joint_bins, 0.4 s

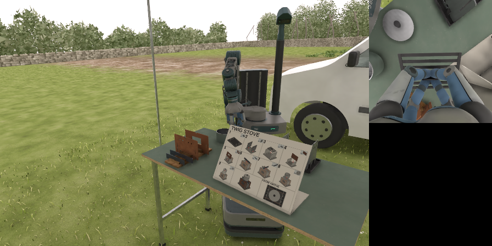R joints 87 -73 -8 134 -17 47 31, 352 -159 970, 13 17 -98, 85 -52 3, 4, tips 0 -10 156, 11 0 156, 0 12 157, -13 0 156. Torso joints 587. Base. Camera 1747 -310 1479, -94 -12 -32, -11 99 -5

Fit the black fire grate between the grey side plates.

87 103 118 123 132 122 148 0 128 128 128 128 128 128 128 128 128 128 128 128 128 128 128 128
